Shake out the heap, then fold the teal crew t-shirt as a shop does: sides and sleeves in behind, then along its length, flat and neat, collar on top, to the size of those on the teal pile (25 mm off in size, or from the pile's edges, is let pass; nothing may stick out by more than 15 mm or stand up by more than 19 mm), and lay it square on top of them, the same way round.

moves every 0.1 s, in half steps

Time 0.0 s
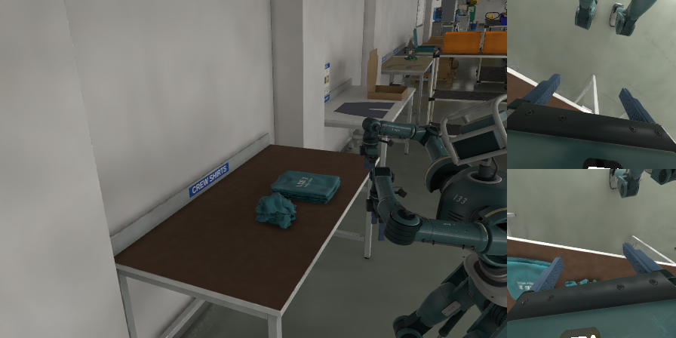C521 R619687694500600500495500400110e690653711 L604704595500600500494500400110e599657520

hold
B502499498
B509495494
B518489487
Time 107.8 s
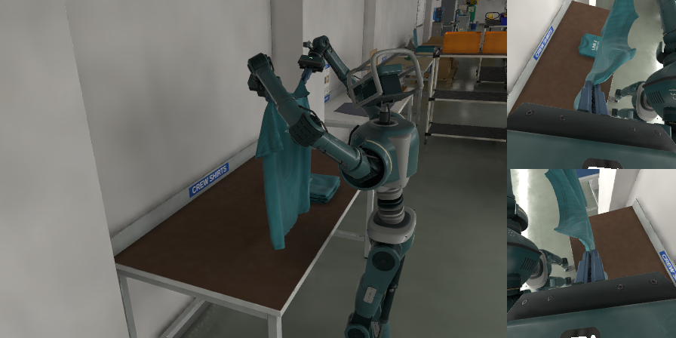C521 R549591730455569444416489554003e620611770 L512591655517570569594511466003e536595564

hold
L502500501
hold
hold
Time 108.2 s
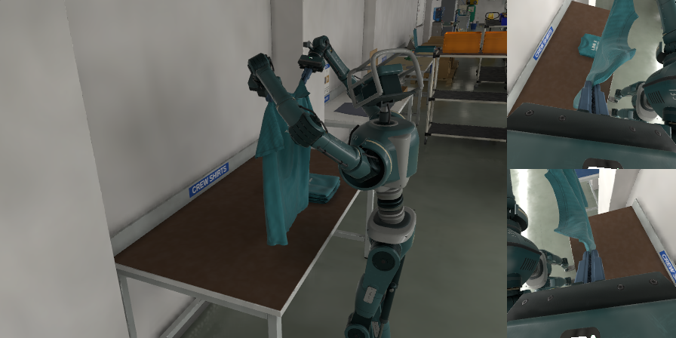C521 R549591730455569444416489554003e620611770 L512591655517570569593511466003e536595564

hold
hold
hold
hold
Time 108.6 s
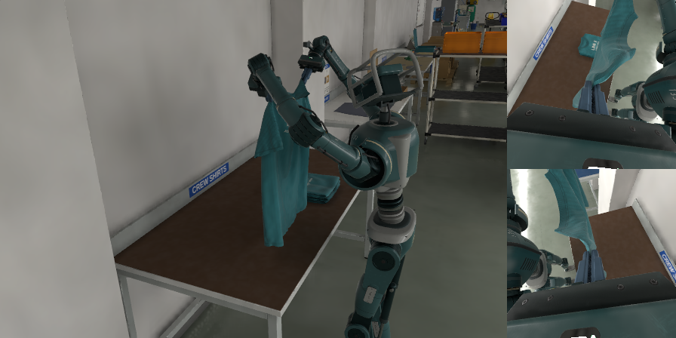C521 R549591730455569444416489554003e620611770 L512591655517570569593511466003e536595564

hold
hold
hold
hold
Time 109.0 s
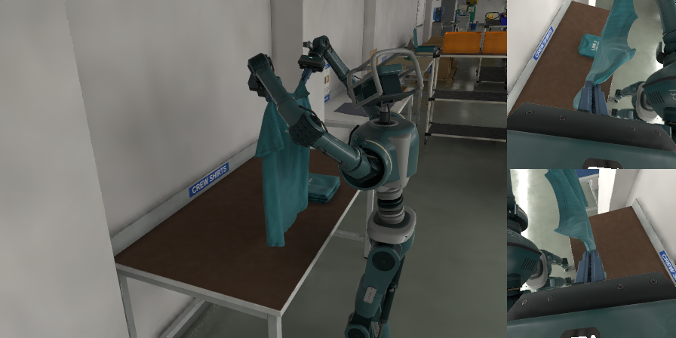C521 R549591730455569444416489554003e620611770 L512591655517570569593511466003e536595564

hold
hold
hold
hold
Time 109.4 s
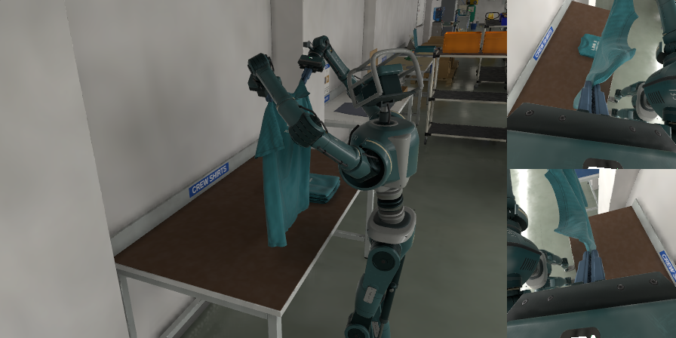C521 R549591730455569444416489554003e620611770 L512591655517570569593511466003e536595564

hold
hold
hold
hold
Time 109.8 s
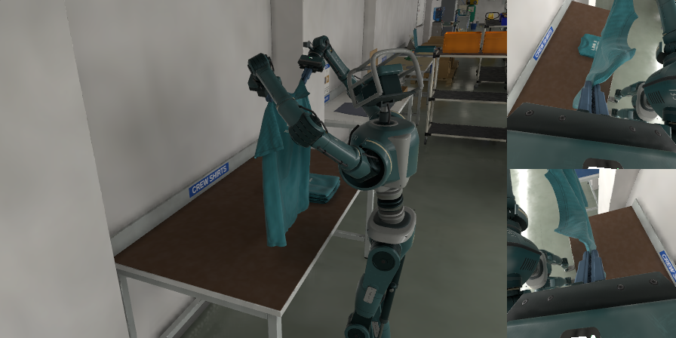C521 R549591730455569444416489554003e620611770 L512591655517570569593511466003e536595564

hold
hold
hold
hold
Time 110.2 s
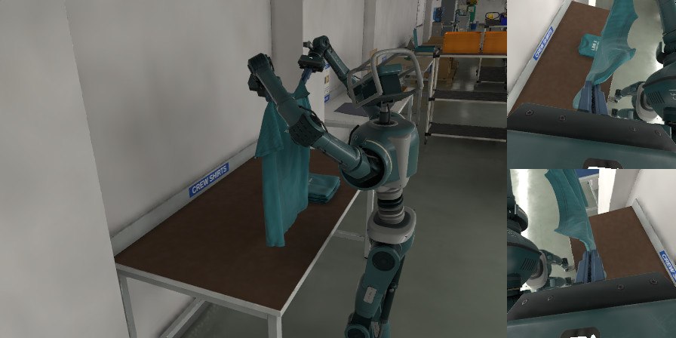C521 R549591730455569444416489554003e620611770 L512591655517570569593511466003e536595564

hold
hold
hold
hold
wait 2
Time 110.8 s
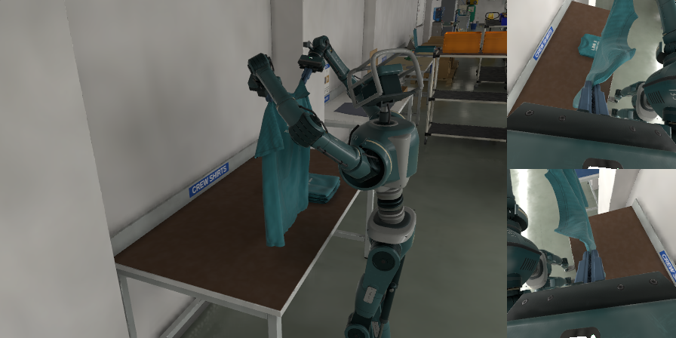C521 R549591730455569444416489554003e620611770 L512591655517570569593511466003e536595564

hold
hold
hold
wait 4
R538428480e501452477 L540428481e524468510
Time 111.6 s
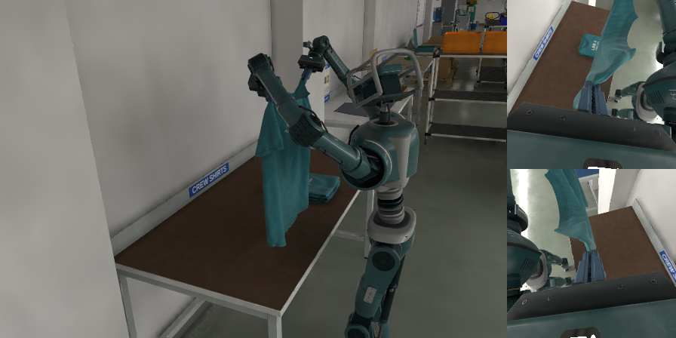C521 R549591730455569444416489554003e620611770 L512591655517570569593511466003e536595564

R572368466e500414454 L572366466e543442522
R565392468 L565390468
R520476490500500500500 L518476491
R445584527 L445586527
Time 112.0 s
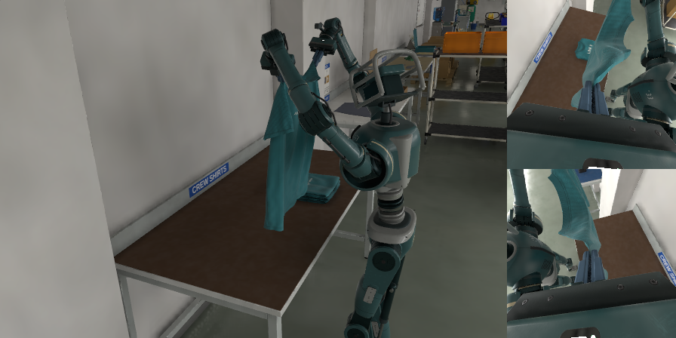C521 R560572724454569444417488554003e621599764 L523572650516570570593512466003e542588567

R403656547 L403656549e452562479
R428624536 L428624536501502498500e466546487
R485532508 L486532506
R554412475 L555412473
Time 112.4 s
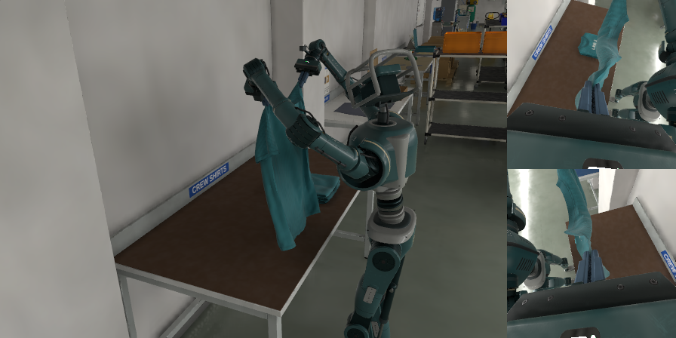C521 R546594731456569443416490554003e620612771 L509594657518570569593510465003e535596565

R592344455 L590342455
R572380464e502422459 L570380465
R518470489e506476487 L519470491
R445584527e503550530 L448584526e480530485
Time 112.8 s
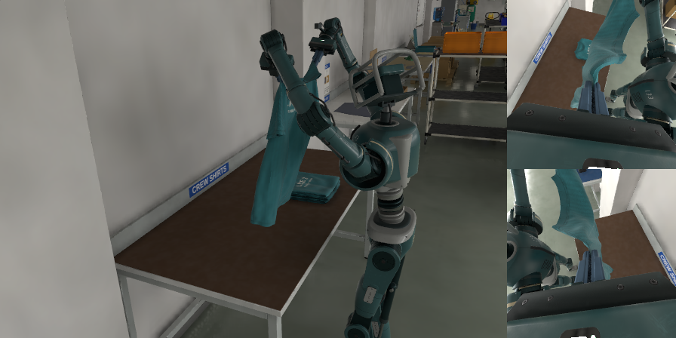C521 R560572724455569444416489554003e621599764 L523572650517570570593511466003e541588567

R405654548e499592550 L406656546e459558479
R428624536 L428624534
hold
R517486493 L515486492
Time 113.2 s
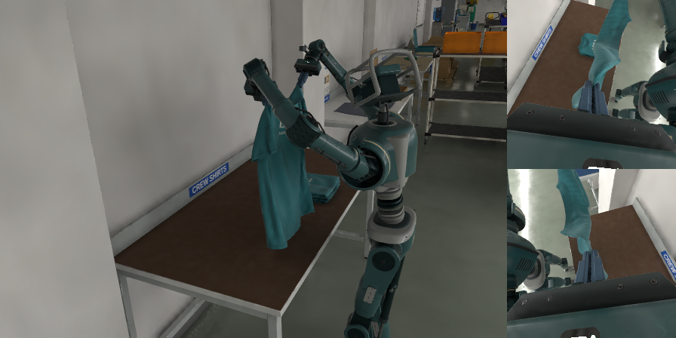C521 R545595731456569443416490554003e620612771 L509595657518570569593510465003e535596565

R524470489 L523470488
R512480495 L510480495
hold
hold
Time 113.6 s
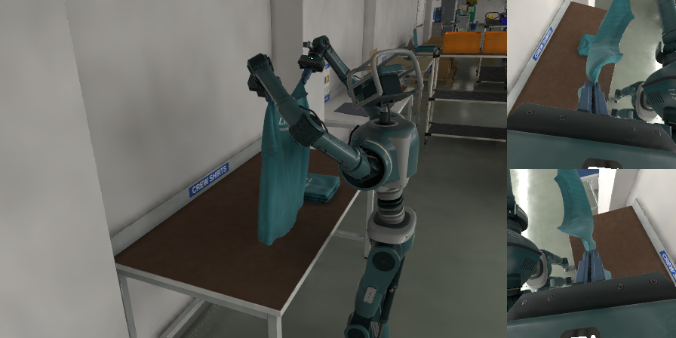C521 R549591730455569444416489554003e621610770 L512591655518570569593511466003e536595564

hold
hold
hold
hold
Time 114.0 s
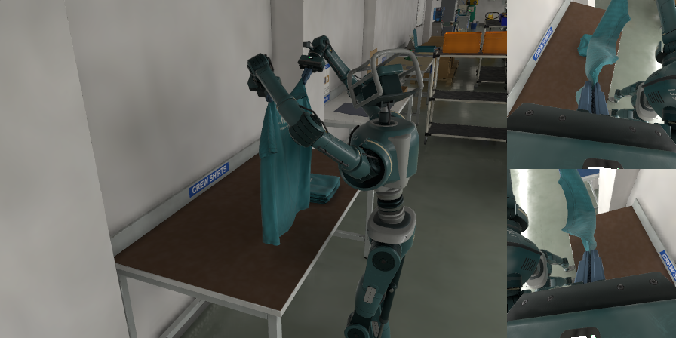C521 R549591730455569444416489554003e621610770 L512591655518570569593511466003e536595564

hold
Le486514504
R500498500 Le474526509
Le472530510
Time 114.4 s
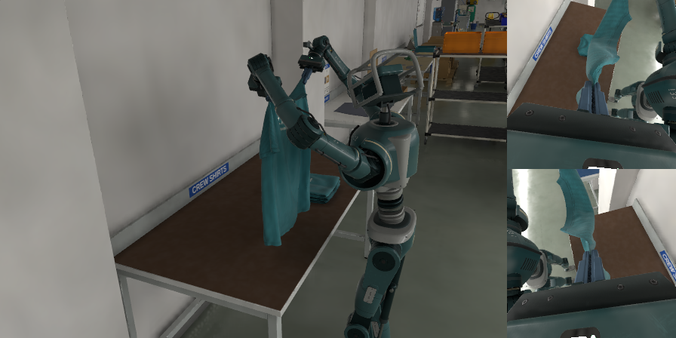C521 R549591730455569444416489554003e621610770 L512591655518570569593511465003e533598565

Le474528511
Le473528512
Le474528515
Le476528517
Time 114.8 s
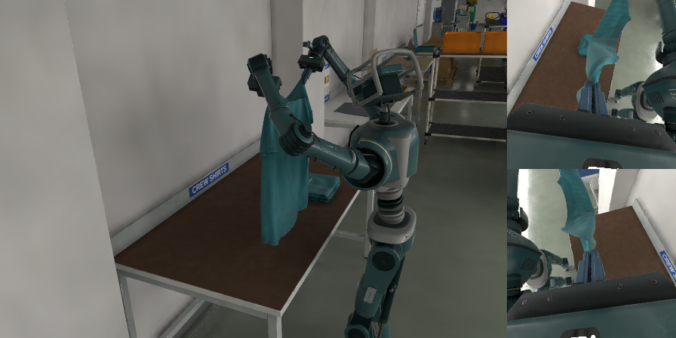C521 R549591730455569444416489554003e621610770 L512591655518570569593511465003e528604568

Le477526520
Le476526522
Le476526524
Le481522521
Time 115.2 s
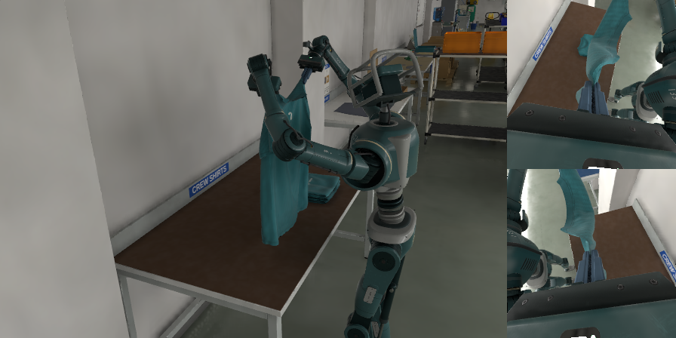C521 R549591730455569444416489554003e621610770 L512591655518570570593511465003e523610572

hold
hold
hold
hold
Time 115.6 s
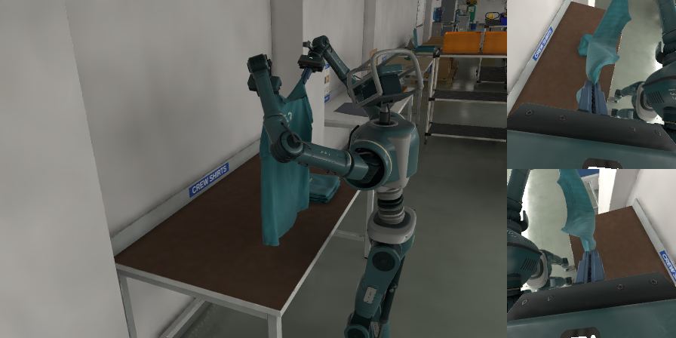C521 R549591730455569444416489554003e621610770 L512591655518570569593511465003e521611574

hold
hold
B501503505
B503506511
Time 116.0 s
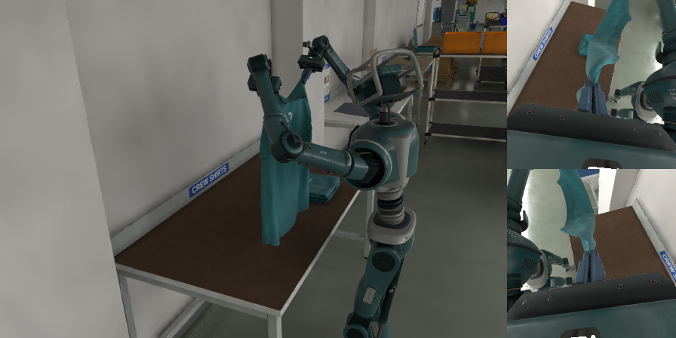C521 R548591729455569443416489553003e620610770 L512591655518570569593511466003e522611573

B503507512
L495502496500498500500 B502504507
hold
B501501502
